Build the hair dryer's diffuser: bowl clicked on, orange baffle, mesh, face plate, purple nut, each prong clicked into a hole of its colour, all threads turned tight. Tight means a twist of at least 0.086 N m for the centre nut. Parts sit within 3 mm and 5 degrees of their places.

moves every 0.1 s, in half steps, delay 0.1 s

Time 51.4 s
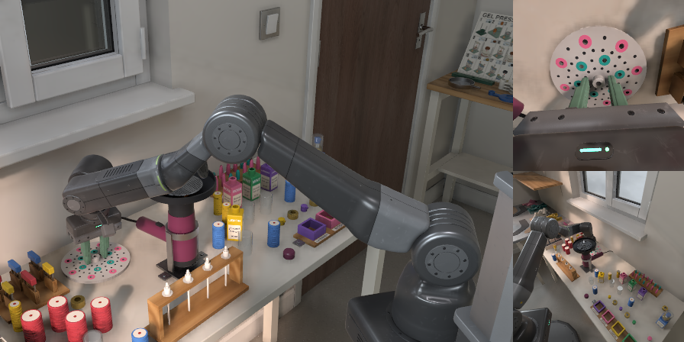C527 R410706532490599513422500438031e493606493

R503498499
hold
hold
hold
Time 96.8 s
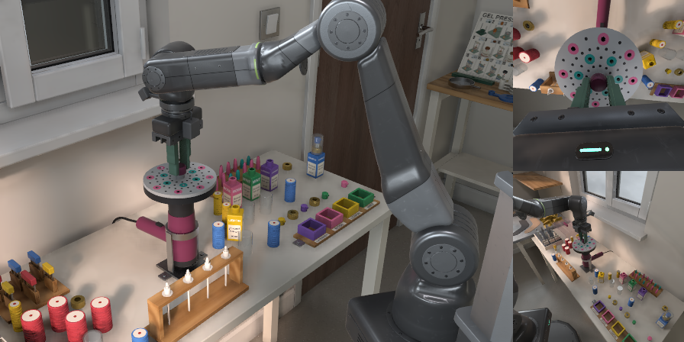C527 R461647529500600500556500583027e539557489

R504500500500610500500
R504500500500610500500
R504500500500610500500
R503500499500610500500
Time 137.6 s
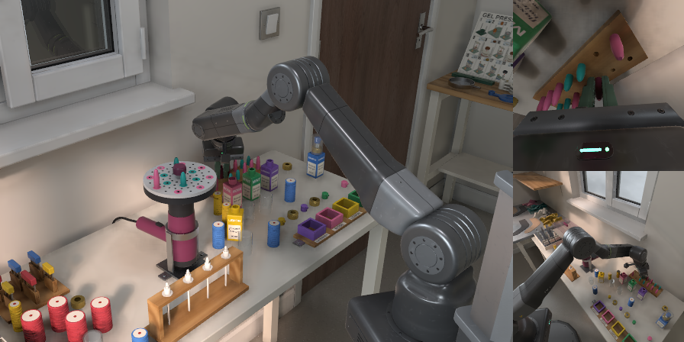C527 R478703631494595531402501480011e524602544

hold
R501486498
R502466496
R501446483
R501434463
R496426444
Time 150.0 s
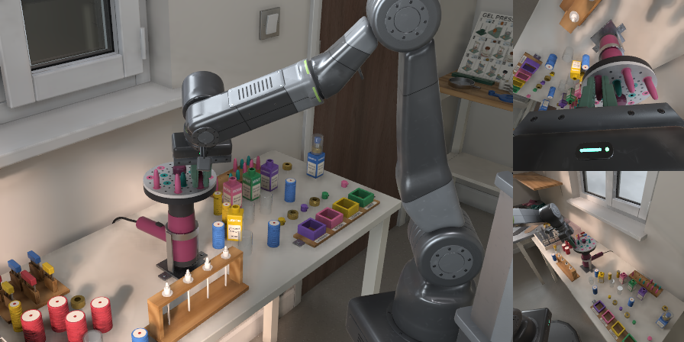C527 R473648518493593536402500480011e556550476

hold
R497516507
R492528514
R492528514
R493524512
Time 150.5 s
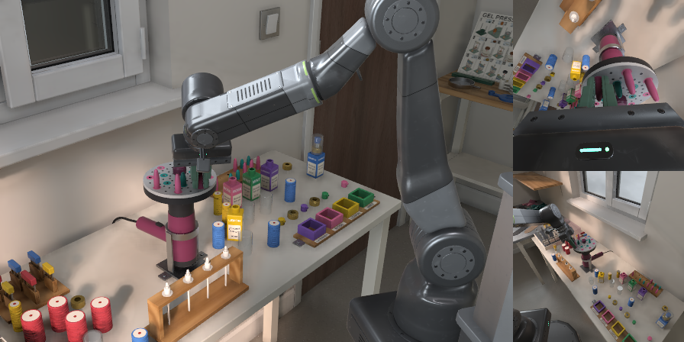C527 R473649518493593536402500480011e554550477

R498510506
R503498499
R503494499
hold
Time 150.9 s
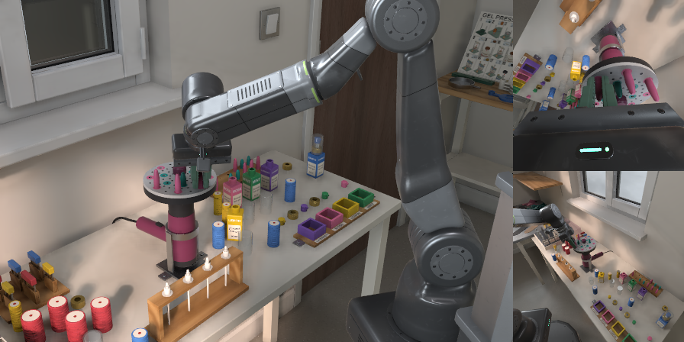C527 R473649518493593535402500480011e555550477

hold
R503498499
hold
hold
hold
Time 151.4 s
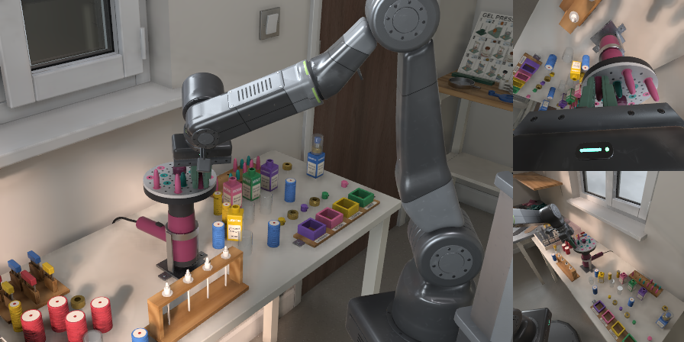C527 R473649518493593536402500480011e555550477

hold
hold
R503498499
hold
R503498499500500500510
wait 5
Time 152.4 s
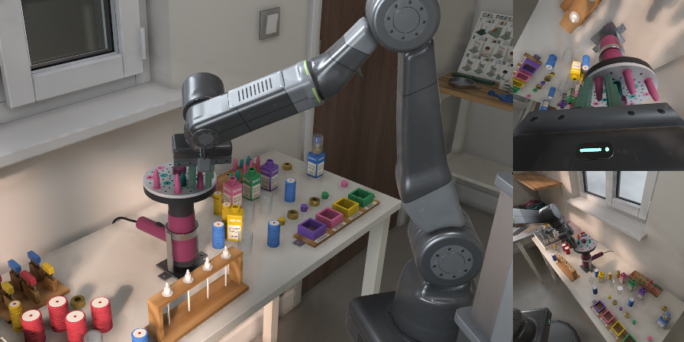C527 R473649518493593536402500480021e555550476

hold
R502484501
R502460501
R498454521
R491464551
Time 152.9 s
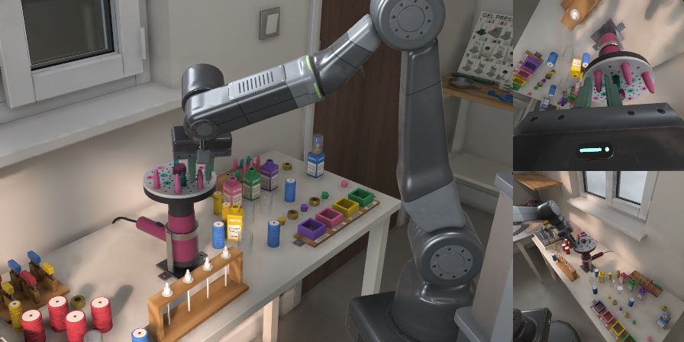C527 R473643518493593536402500480021e557549476

R492484579498498499500
R498502595
R506518603
R511528605500500500500
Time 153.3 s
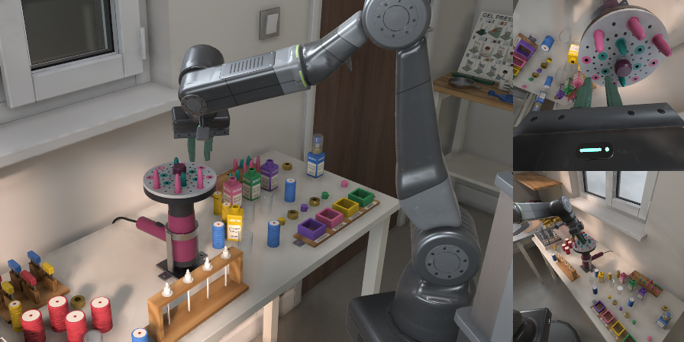C527 R472641536493594534402500479021e555550481

R514536604500498500500
R517538603500498500500
R518540601500498500500
R518542599500498500500
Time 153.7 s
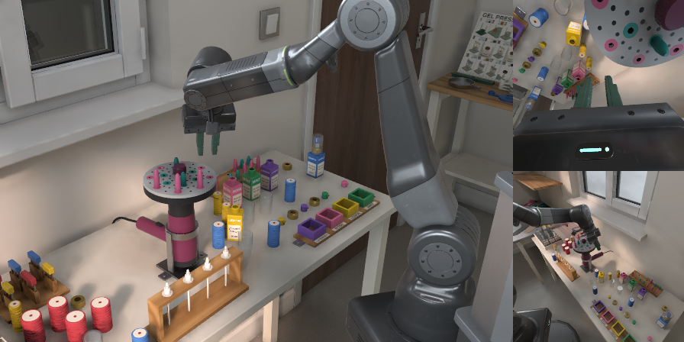C527 R475650559493594533402500478021e548554491

R518544599500498500500
R521546598
R521546598500498500500
R519544597
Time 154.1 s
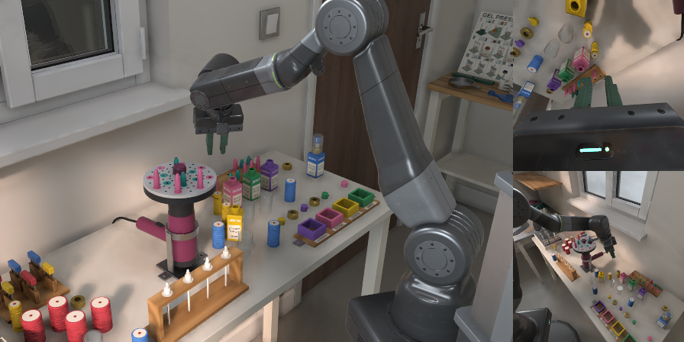C527 R478660581493594533403500477021e542560503

R519544597500498500500
R519546597
R519546597499498502500
R520546596
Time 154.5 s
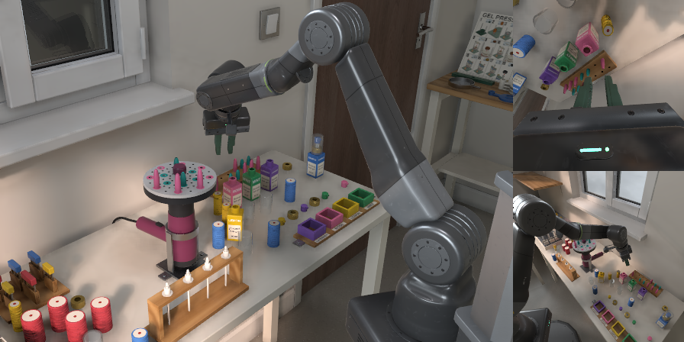C527 R482670602492595532403500475021e536569518

R520546596500498500500
R518550595
R519552593500498500500
R518554590
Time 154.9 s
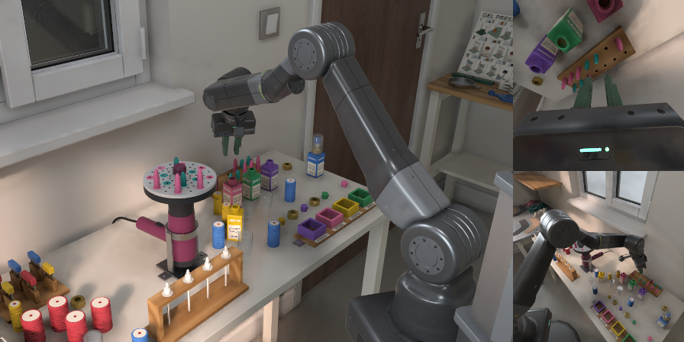C527 R486681624492595531403500474021e533581533

R515556582500500500500
R511558570500500500500
R507556544
R503552519
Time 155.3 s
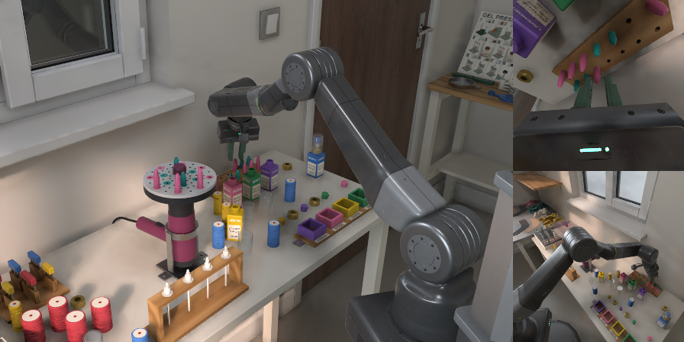C527 R488694641492595530404500474021e531597547

R501542503
R503528499
R503516497
hold
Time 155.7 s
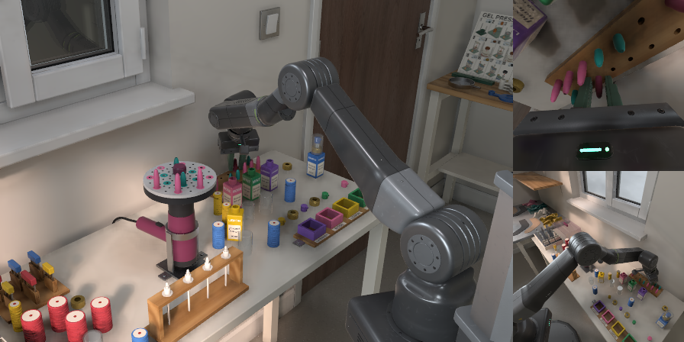C527 R488703642492595530404500474021e530604551

R501498498
hold
R501498498500500500479
hold
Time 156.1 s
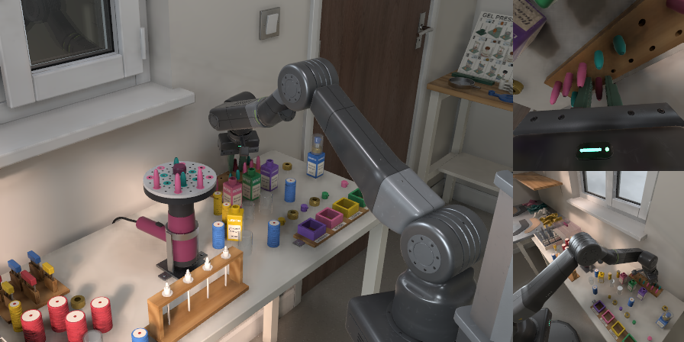C527 R488703642492595530404500474021e529604551

hold
hold
R503496499
R503488499
R503472499
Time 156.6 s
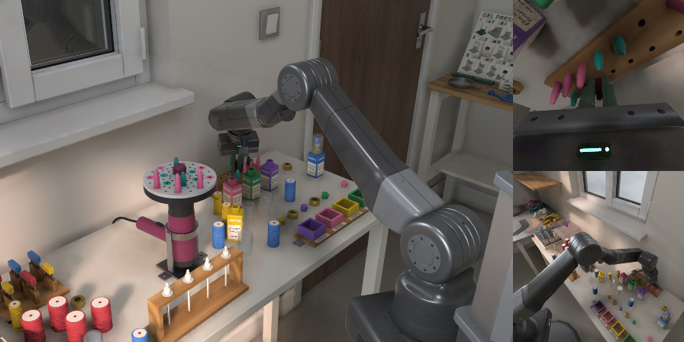C527 R488703642492595530404500474011e529604551

R498458484
R490450463
R481442444
R476438429
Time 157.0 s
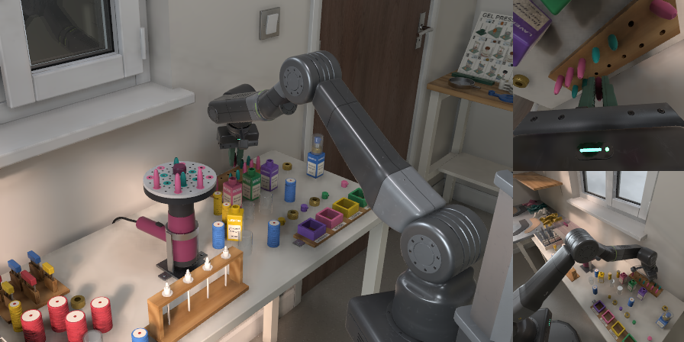C527 R487696638492595530404500474011e530598547

R476438420
R472438414
R471438411
R469440410
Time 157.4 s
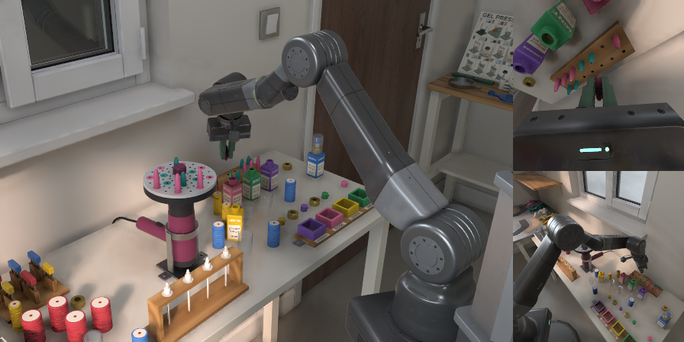C527 R481682622492595531404500474011e530584535

R469442410
R468444408
R466446407
R465448409
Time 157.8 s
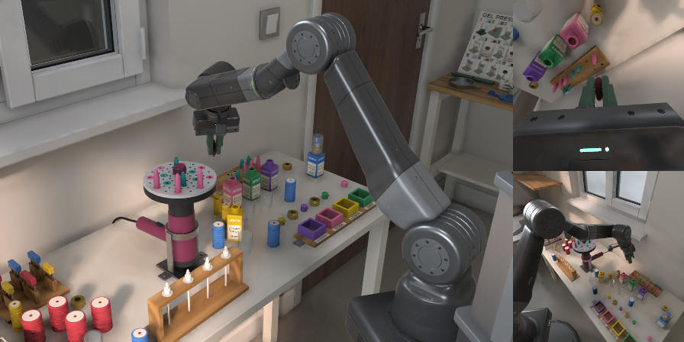C527 R474670602492595530404500474011e532573520

R465448409
R464450406
R463452404
R463454404
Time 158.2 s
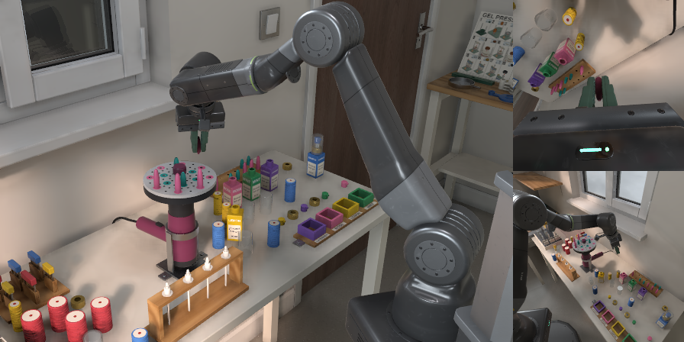C527 R466659582492595530404500474011e533566508

R465456404
R465458404
R464462402
R465466398
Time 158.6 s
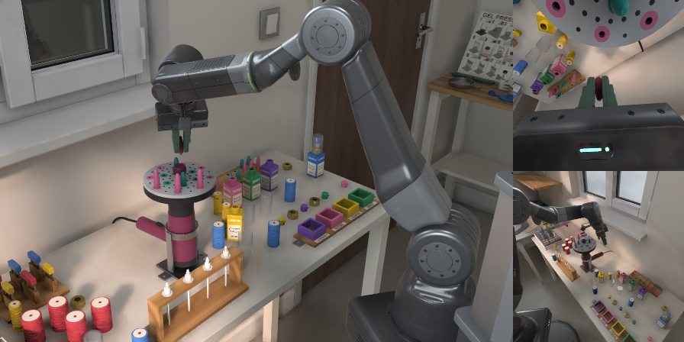C527 R457650561492595530404500474011e534562496

R467474399
R470480402
R472488412
R479496423
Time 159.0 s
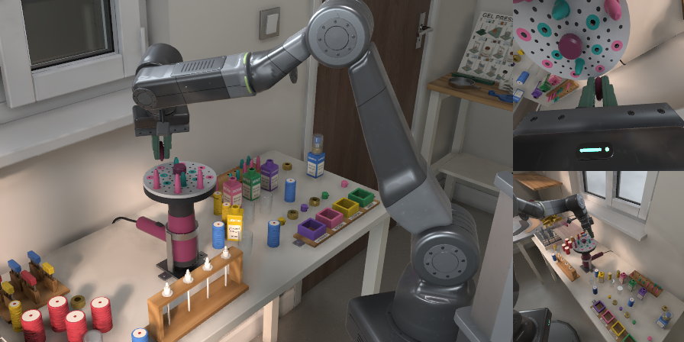C527 R450644539492595530404500474011e535560487

R485508448
R496516479
R502520496
R502518501
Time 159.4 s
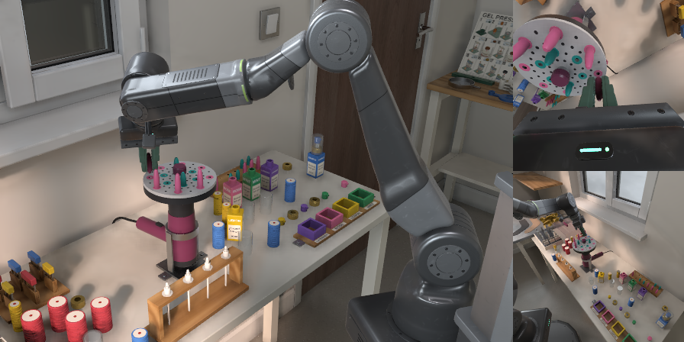C527 R446645528492595530404500474011e533560482

R502512501
hold
R503500499
hold
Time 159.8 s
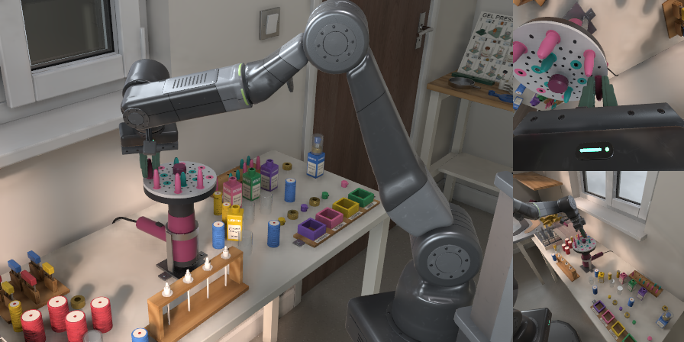C527 R446648528492595530404500474011e533560482

hold
R506508501
R513522501
R514524502
R514524502497500497500
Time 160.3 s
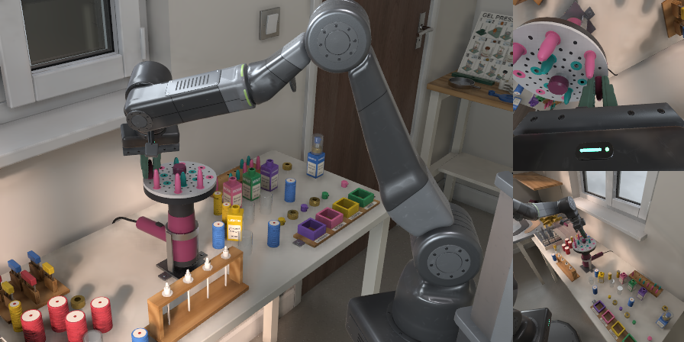C527 R446649528490594531404498473011e533560482

R511514500
R505500498
R502494496
hold
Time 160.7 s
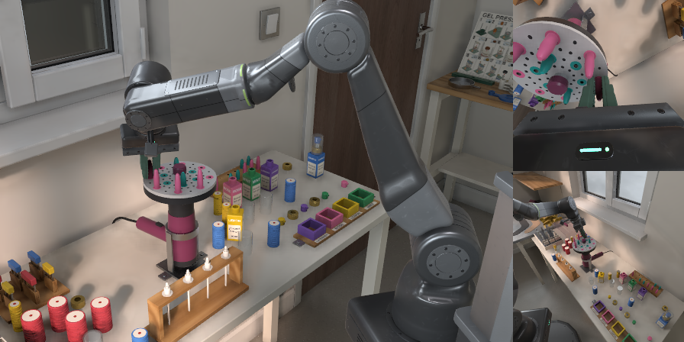C527 R446649528491595530404500473011e533560482

hold
R503498499
hold
hold
hold
R503498499
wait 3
R503498499500500500510
hold
hold
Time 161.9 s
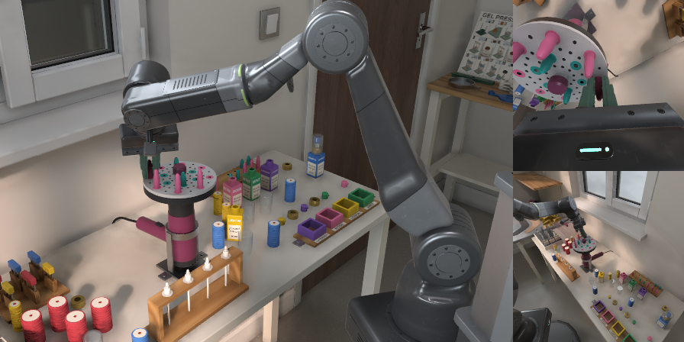C527 R446649528492595530404500473011e532561483

hold
hold
R503482499
R502460501
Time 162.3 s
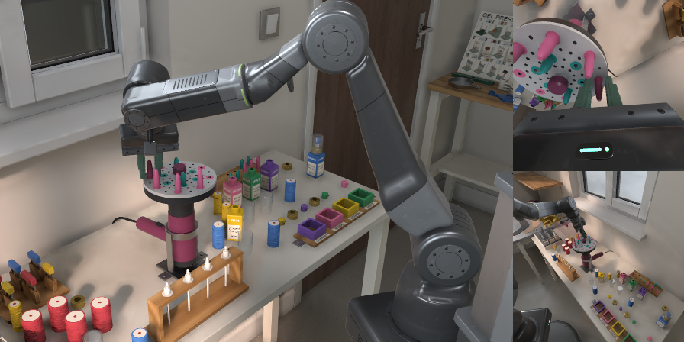C527 R446649528492595530404500473021e532561482

R496452514
R491462535
R496480559
R509496576
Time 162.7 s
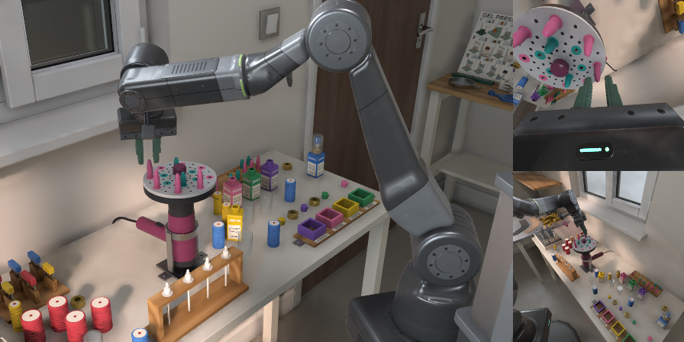C527 R445641531492595530404500473021e533560484

R525510585
R536520589
R543526592
R547530592
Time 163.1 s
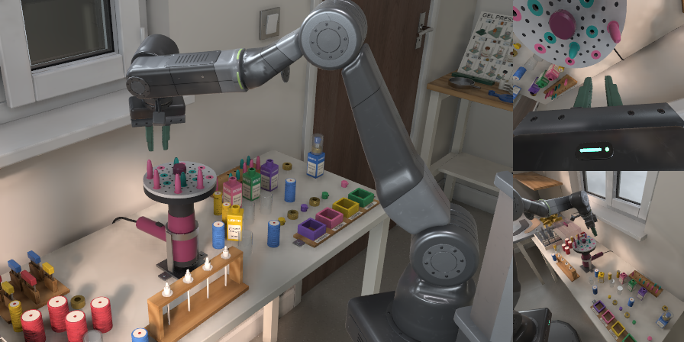C527 R449642549492595530404500473021e533562491

R552534592
R552536592
R553538590
R554538588
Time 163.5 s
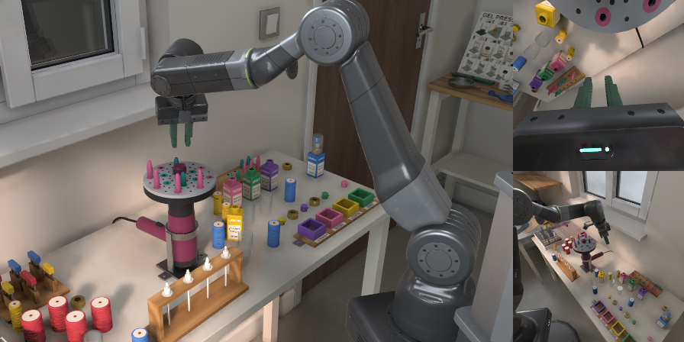C527 R459650570492595530404500473021e534563501

R554538588
R554540588
R552544587
R550544587
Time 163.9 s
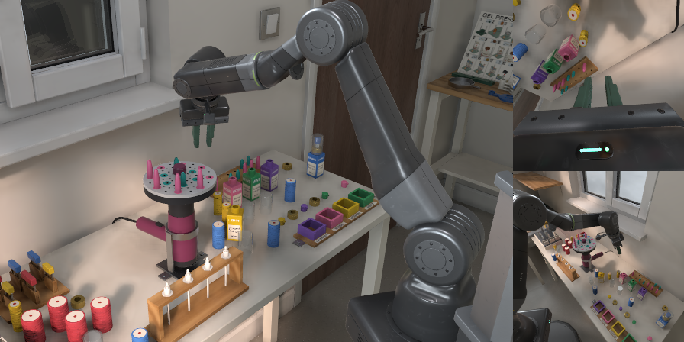C527 R470659589492595529404500473021e535567512

R549544589
R547546588
R545546589
R540548589
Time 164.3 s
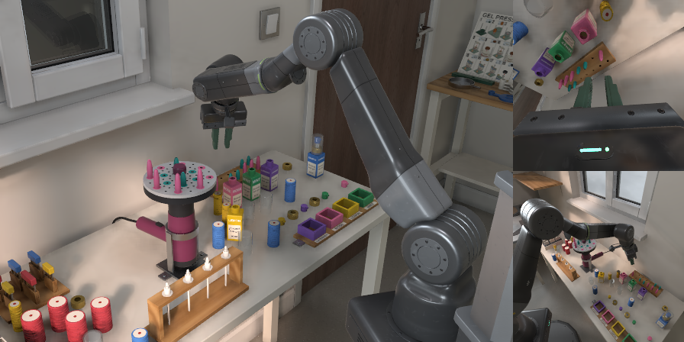C527 R481670609492595529404500473021e534574524

R535550591
R532552592
R529552589
R525552583
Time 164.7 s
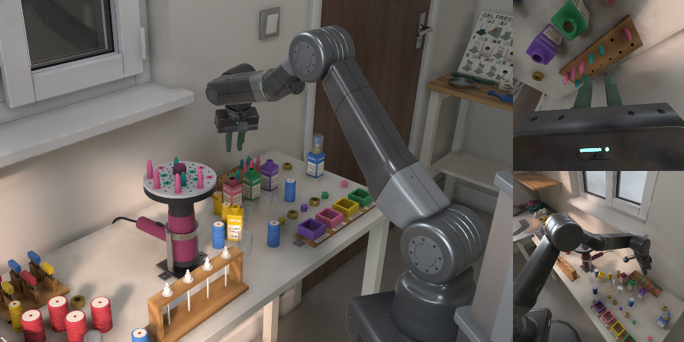C527 R488681629492595529404500473021e534586539

R521552572
R518554560
R512554538
R507552514
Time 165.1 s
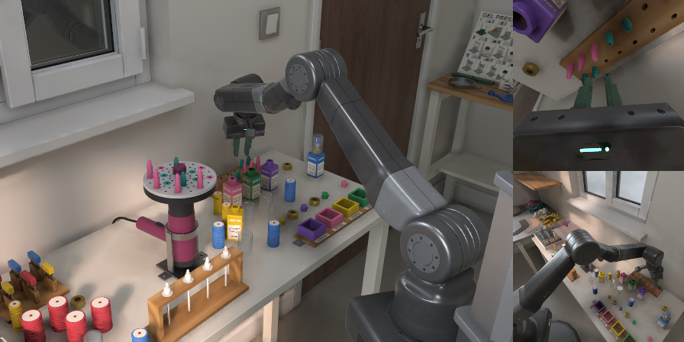C527 R493693646492595529404500473021e533600551

R502540501
R501528498
R501514498
hold
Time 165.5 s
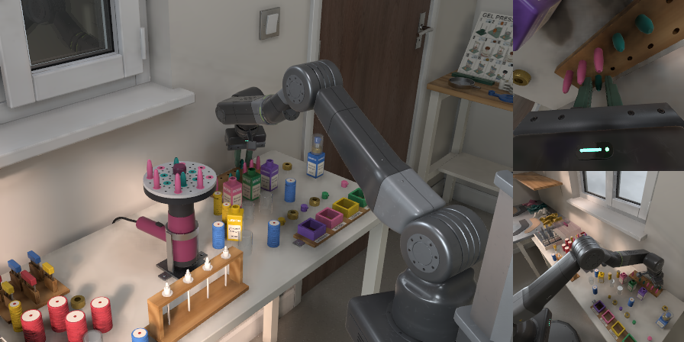C527 R493703648492595530404500473021e532606554

hold
R503496499500500500479
R503498499
hold
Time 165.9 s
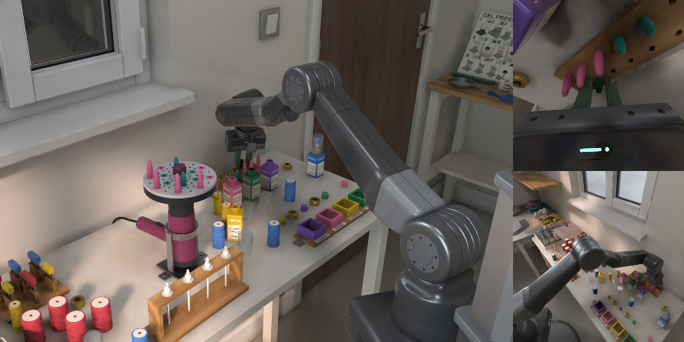C527 R493703648492595530404500473021e532607554

hold
hold
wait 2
R501486498
R502468496
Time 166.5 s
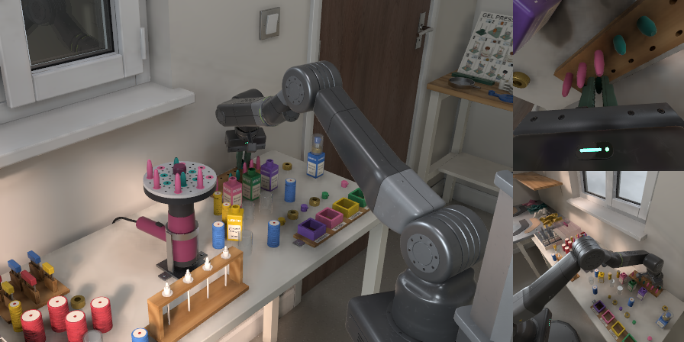C527 R493703648492595530404500473011e532607554

R499452482500498500500
R495444461500496500500
R488436441500494500500
R486434426500492500500
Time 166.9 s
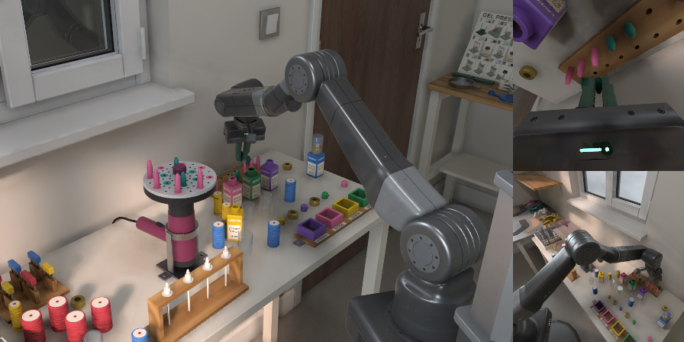C527 R492693642491595530404500471011e533599550

R485434418500492500500
R485434413500490500500
R485436409500490500500
R486438405498490499500
